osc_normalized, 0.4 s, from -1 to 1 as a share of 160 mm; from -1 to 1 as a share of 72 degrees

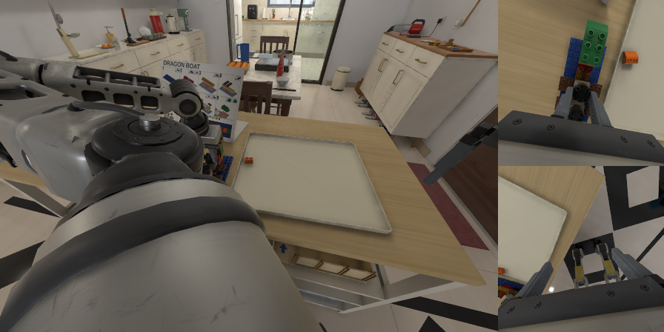R 402 27 263, 0 0 -100, 0 -100 0, 110. L 153 482 98, 13 16 -98, 79 -61 1, 30. Base. Head 62 44. Camera 79 72 448, 34 63 -70, 88 -47 0

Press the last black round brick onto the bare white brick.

[0.000, 0.000, 0.000, 0.000, 0.000, 0.000, -1.00, -0.004, -0.007, -0.025, 0.000, 0.000, 0.000, 0.98, 0.000, 0.000, 0.000, 0.000, 0.000]
